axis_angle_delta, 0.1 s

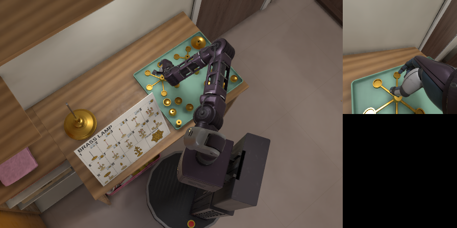R 350 -466 101, 42 2 -91, 5 -100 0, 26, tips 13 13 105, 13 66 105, 5 36 62, -8 34 55, -18 33 50. Base. Camera 166 272 1688, 3 -32 -95, -96 -29 6

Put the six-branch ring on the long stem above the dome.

position: -2.4 0.5 -3.2; rotation: 0.00 -0.10 -0.99 5.0; gripper: 2.6; thumb: 0.0 0.0 0.0; index: 0.0 0.0 0.0; middle: 0.0 0.0 0.0; ring: 0.0 0.0 -0.1; little: 0.0 0.0 0.0
base: 0.0 0.0 0.0
